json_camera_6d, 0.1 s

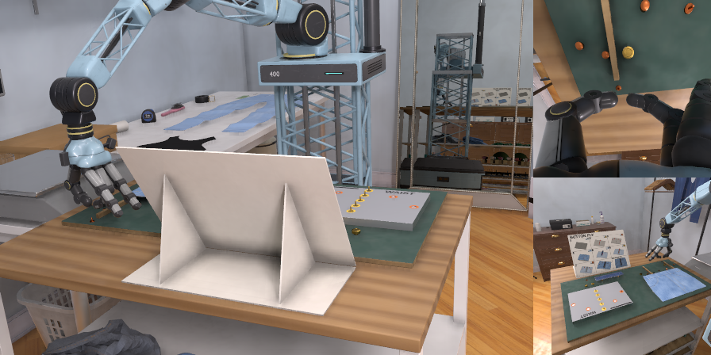R -429 70 1477, 7 95 29, 83 11 -55, 12, tips 0 -19 158, 30 121 160, 0 17 160, -30 124 157. Base. Camera 520, -7 -95 -29
{"arm": {"position": [-0.429, 0.070, 1.477], "rotation": [0.557, -0.284, 0.780, 0.827, 0.107, -0.552], "gripper": 0.012, "thumb": [0.000, -0.019, 0.158], "index": [0.030, 0.121, 0.160], "middle": [0.000, 0.017, 0.160], "ring": [-0.030, 0.124, 0.157]}, "base": [0.000, 0.000, 0.000]}

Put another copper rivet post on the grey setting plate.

{"arm": {"position": [-0.437, 0.087, 1.480], "rotation": [0.550, -0.275, 0.788, 0.833, 0.109, -0.543], "gripper": 0.012, "thumb": [0.000, -0.019, 0.157], "index": [0.030, 0.125, 0.156], "middle": [0.000, 0.017, 0.160], "ring": [-0.030, 0.124, 0.158]}, "base": [0.000, 0.000, 0.000]}
